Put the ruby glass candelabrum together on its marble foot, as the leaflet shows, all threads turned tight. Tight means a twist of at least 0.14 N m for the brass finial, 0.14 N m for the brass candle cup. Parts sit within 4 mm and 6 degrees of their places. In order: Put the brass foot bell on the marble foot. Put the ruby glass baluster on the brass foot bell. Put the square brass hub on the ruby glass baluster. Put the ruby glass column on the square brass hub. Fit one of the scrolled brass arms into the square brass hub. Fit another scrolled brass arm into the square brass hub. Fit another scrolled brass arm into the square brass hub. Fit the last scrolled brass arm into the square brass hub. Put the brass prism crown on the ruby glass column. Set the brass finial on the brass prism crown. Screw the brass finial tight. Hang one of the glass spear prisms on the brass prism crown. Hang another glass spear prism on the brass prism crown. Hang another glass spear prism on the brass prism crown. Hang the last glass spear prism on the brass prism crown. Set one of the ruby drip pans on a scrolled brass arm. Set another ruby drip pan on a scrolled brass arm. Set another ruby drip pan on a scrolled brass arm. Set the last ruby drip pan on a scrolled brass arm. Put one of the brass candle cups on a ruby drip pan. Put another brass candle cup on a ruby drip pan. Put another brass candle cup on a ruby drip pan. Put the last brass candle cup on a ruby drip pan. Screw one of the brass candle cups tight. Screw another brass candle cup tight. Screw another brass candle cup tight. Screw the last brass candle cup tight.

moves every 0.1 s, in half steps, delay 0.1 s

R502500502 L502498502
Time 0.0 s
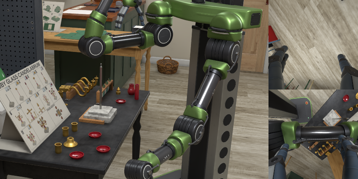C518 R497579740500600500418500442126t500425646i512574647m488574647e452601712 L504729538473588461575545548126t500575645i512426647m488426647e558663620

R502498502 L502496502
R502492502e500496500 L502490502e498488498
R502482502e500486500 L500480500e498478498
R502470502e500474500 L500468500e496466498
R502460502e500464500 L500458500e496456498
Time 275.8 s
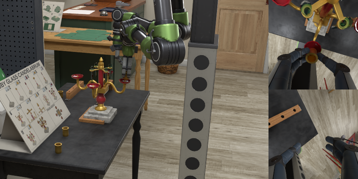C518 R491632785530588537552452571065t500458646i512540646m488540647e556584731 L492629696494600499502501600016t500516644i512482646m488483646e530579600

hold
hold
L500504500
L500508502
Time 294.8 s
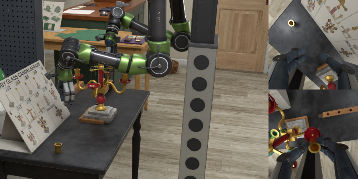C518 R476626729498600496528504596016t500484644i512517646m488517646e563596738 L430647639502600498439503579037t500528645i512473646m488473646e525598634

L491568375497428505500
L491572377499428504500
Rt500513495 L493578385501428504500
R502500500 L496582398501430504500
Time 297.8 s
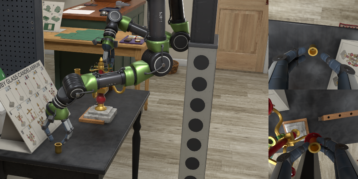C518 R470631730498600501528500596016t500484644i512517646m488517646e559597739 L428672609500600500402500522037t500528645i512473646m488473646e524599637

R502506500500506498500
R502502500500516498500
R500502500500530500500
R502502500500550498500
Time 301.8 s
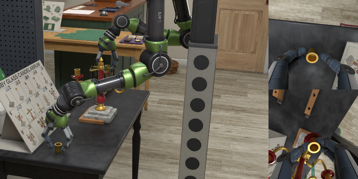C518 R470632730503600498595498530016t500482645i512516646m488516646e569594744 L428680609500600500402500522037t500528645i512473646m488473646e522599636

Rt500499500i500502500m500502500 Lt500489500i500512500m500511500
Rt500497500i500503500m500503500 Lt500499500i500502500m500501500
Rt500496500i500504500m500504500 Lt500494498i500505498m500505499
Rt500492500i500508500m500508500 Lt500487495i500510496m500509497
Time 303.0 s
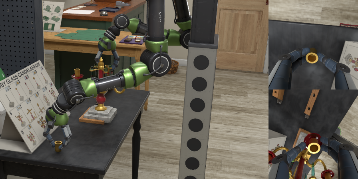C518 R470632730503600498595498530037t500472645i512526646m488526646e569594744 L428676609500600498403500526016t500516644i512483646m488483646e523599636

R502486502 L507442523477564507500
R502470502 L508448527473576508500
R506450509500502498500 L507452531471582508500
R514440526499504494500 L509458533471584507500
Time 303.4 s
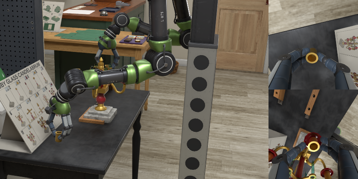C518 R470628731503600498596498529037t500472645i512526646m488526646e568594743 L429667613492599485421503561016t500516644i512483646m488483646e528598637

R530442551499510488500 L510462537473584506500
R545452580502516479500 L510466537473582506500
R558466604506522472500 L509468539474582504500
R565478617510528469500 L509470539474582504500
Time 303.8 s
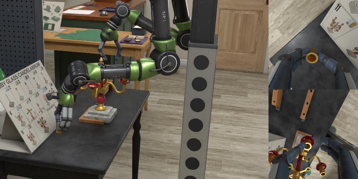C518 R476620742512599498597489522037t500472645i512527646m488526646e566595738 L430661618479595476457513589016t500516644i512483646m488483646e532597638

R568490622511532469500 L509470539474584502500
R570498622513534466500 L509472539476584501500
R570504620515534468500 L509470539475584499500
R566508614516532470500 L509472539475584499500
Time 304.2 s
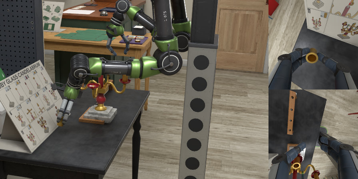C518 R487619762529596500596471503037t500472645i512527646m488526646e560596732 L431656625466591475502527596016t500516644i512483646m488483646e534597637

R561510599517528474500 L511472539473584500500
R548508579514522480500 L513472540474582502500
R534506552511514487500 L515472542474582502500
R520504526 L515472542474582504500
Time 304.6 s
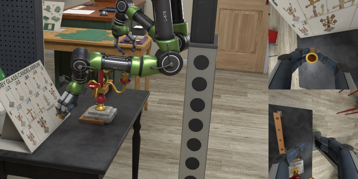C518 R496620776540592502591461487037t500472645i512527646m488526646e556597731 L432651632455587480545541579016t500516644i512483646m488483646e536597635

R510502510 L515474542472582504500
L515474542473582506500
L516472544473582506500
L516472544472582504500
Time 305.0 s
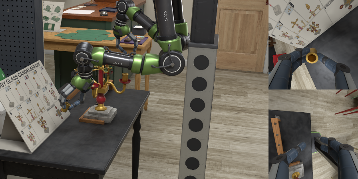C518 R497620777541591503590460486037t500472645i512527646m488526646e556597730 L434647639445583491573553543016t500516644i512483646m488483646e538596632

L516472544470582505500
L516474544470582505500
L516472544470582505500
L516472544470582505500
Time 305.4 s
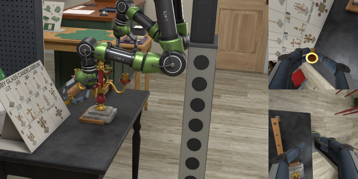C518 R497620777541591503590460486037t500472645i512527646m488526646e556597730 L437643647442581504581559496016t500516644i512483646m488483646e539596629

L516472544470582505500
L516474544470582505500
L516474544472582502500
L514472544472582502500
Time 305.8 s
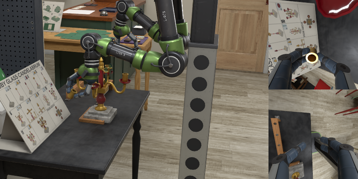C518 R497620777541591503590460486037t500472645i512527646m488526646e556597730 L439638654445582517567556450016t500516644i512483646m488483646e539596625

L513472542470582503500
L513472542470582503500
L515472542469582501500
L516472544469582499500
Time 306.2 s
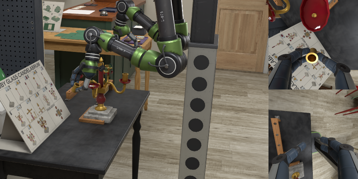C518 R497620777541591503590460486037t500472645i512527646m488526646e556597730 L441634662455585527534545417016t500516644i512483646m488483646e536596623

L517472541469582497500
L517472541467582497500
L517474539466580495500
L519476539468580495500
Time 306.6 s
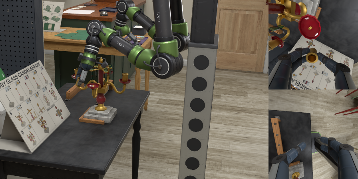C518 R497620777541591503590460486037t500472645i512527646m488526646e556597730 L444629669470591528492527404016t500516644i512483646m488483646e531597623

L520480536467580491500t500488496i500514495m500513495
L522482536467580491500
L524488534464580487500
L526492533464578485500
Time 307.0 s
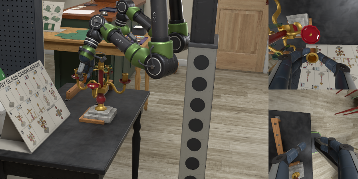C518 R497620778541591503590460486037t500472645i512527646m488526646e556597730 L448627675486597520450511414016t500517644i512484646m488484645e526598624

L526498527466572485500
L524500523470562486500
L520502516479546488500
hold
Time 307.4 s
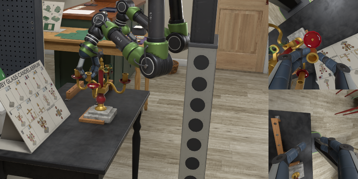C518 R497620778541591503590460486037t500472645i512527646m488526646e556597730 L452627679499600505423502437016t500517645i512484646m488484645e521599627

Lt500486495i500512496m500512496
L504498499500504500500
hold
hold
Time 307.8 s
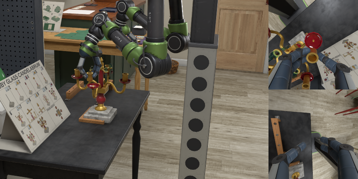C518 R497620778541591503590460486037t500472645i512527646m488526646e556597730 L453627679501600503419502441016t500517645i512484646m488484646e521599627

hold
hold
L502500498
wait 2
L511504485
L519508475498500498500
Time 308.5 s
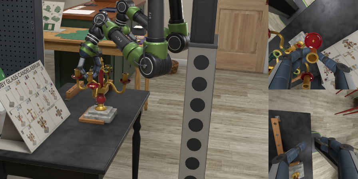C518 R497620778541591503590460486037t500472645i512527646m488526646e556597730 L453627679501600503419502441016t500517645i512484646m488484646e522599627

L527512465
L525512466
L519508475
hold
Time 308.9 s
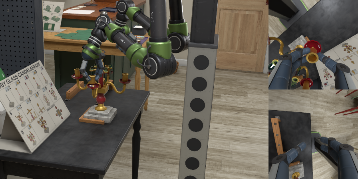C518 R497620777541591503590460486037t500472645i512527646m488526646e556597730 L457629673501600502419502441016t500517645i512484646m488484646e526598622

hold
hold
L500502500
L500504500
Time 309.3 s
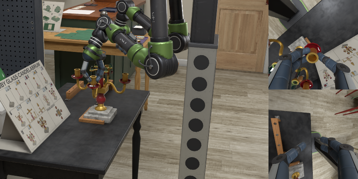C518 R497620778541591503590460486037t500472645i512527646m488526646e556597730 L457629673501600502419502441016t500517645i512484646m488484646e527598621

L500508500
L502510500
L502512500
L502512500
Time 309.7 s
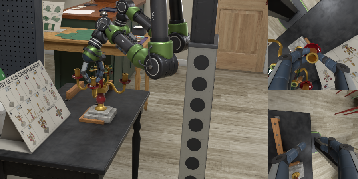C518 R497620777541591503590460486037t500472645i512527646m488526646e556597730 L457631673501600502419502441016t500517645i512484646m488484646e527598621

L502510500500502500500
L502506500500506500500
L502502500500518500500
L502500500500532502500
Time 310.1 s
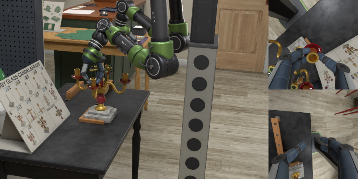C518 R497620777541591503590460486037t500472645i512527646m488526646e556597730 L457632673502600502418502444016t500517645i512484646m488484646e527597621

L502500500500552502500
L502500500501570504500
L500500500501582504500
L500500502501588506500
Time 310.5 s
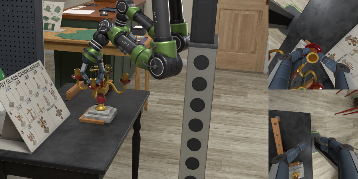C518 R497620778541591503590460486037t500472645i512527646m488526646e556597730 L457632673501600502403502475016t500517645i512484646m488484646e532596617

L500500502501588506500
L502500502501586506500
L502500500503576503500
L502500500503562503500
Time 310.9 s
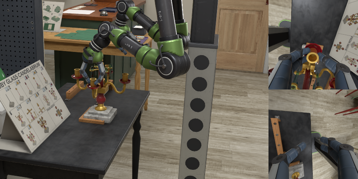C518 R497620777541591503590460486037t500472645i512527646m488526646e556597730 L457632673500600502403500524016t500517645i512484646m488484646e539594614

L500500500502540502500
L500500500500520502500
hold
hold
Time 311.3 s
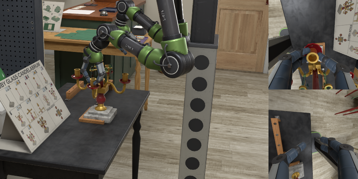C518 R497620778541591503590460486037t500472645i512527646m488526646e556597730 L457632673499600502408499540016t500517645i512484646m488484646e541594614

hold
Lt500493498i500506498m500506498
Lt500499500i500501500m500501500
L502498500t500501500i500498500m500498500
L502496500t500503500i500497500m500497500
L502480500t500504500i500496500m500496500
L500462500502498500500t500508500i500491500m500492500
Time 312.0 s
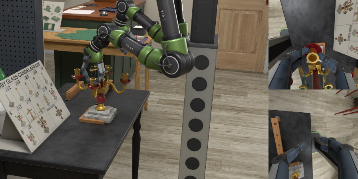C518 R497620777541591503590460486037t500472645i512527646m488526646e556597730 L457631673499600502408499540023t500521645i512481646m488481646e541594614

L495444505511484495500t500512500i500487500m500488500
L492440512520468489500
L485444524531450483500
L481454533538440479500t500503500m500496501
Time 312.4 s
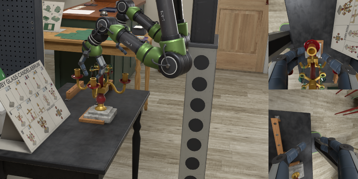C518 R497620777541591503590460486037t500472645i512527646m488526646e556597730 L456622675503599512404500526045t500532645i512469647m488470646e538595618

L474464541544434478500
L471472545546432477500
L470478550546430475500
L469482552545430474500
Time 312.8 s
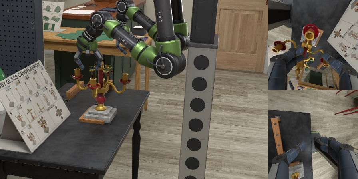C518 R497620778541591503590460486037t500472645i512527646m488526646e556597730 L451617683506592539401511490048t500533645i512468646m488468647e534597622

L467484554545430474500
L465486555545432474500
L466488557547432473500
L466490557547432473500
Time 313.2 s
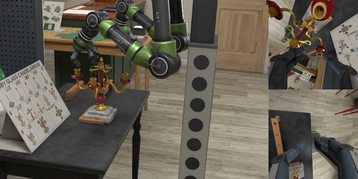C518 R497620778541591503590460486037t500472645i512527646m488526646e556597730 L445614693499578562415532458048t500533645i512468646m488468647e530598625

L466490557547432473500
L466490557547432473500
L466490557549434473500
L467490556549436471500
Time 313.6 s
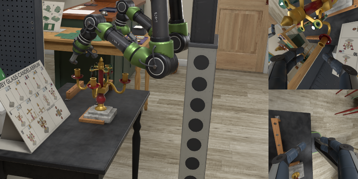C518 R497620778541591503590460486037t500472645i512527646m488526646e556597730 L439612703482560578442557442048t500533645i512468646m488468647e527598626

L470492550543442474500
L477492542536452478500
L485494526524468487500
hold
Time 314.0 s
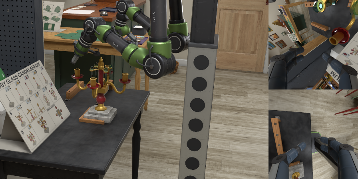C518 R497620778541591503590460486037t500472645i512527646m488526646e556597730 L434611711466546582468576444048t500533645i512468646m488468647e525598626

L498498502
hold
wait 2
R502490500e500492500 L502490500e500492500
R502476500e500476500 L502476500e500476500
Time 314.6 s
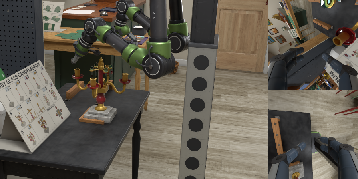C518 R497620778541591503590460486037t500472645i512527646m488526646e556597730 L433611711464545582470578444048t500533645i512468646m488468647e525598626

R502456500e498460500 L502456500e500460500
R502440500e497450503 L502440500e498450502
R502434500e495446503 L502434498e498446502
R502436500e497446503 L502436498e498444502
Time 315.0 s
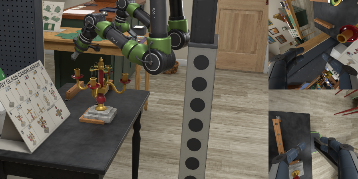C518 R497613778541591503590460486037t500472645i512527646m488526646e556590731 L433603711464545582470578445048t500533645i512468646m488468647e525591627

R502440500e498446500 L502440498e500444500
R502444498e500446500 L502444500e500446500
R502446498e500446500 L502446500e502446500
R502448498e502446500 L502448500e502446500
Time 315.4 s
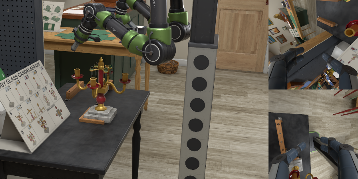C518 R497603778541591503590460486037t500472645i512527646m488526646e555581731 L433594711464545582470578444048t500533645i512468646m488468647e524582627

R502456500e503444497 L502456500e503444497
R502472500e505458497 L502472500e505458497
hold
hold
